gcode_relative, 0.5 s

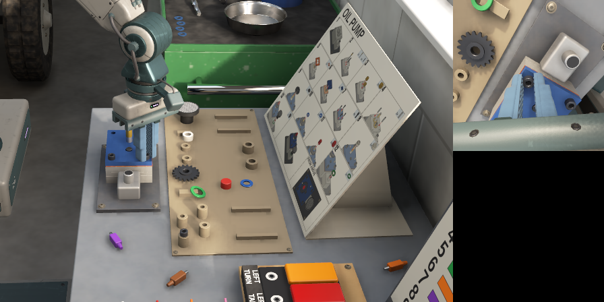R 441 -208 65, 0 0 -100, -81 -59 0, 12. Base. Camera 432 -1311 766, 12 84 -53, 99 -11 5

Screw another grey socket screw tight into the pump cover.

G91 G1 X1.2 Y-0.4 Z-0.1 A-0.2 B-0.2 C-63.8 S0.0
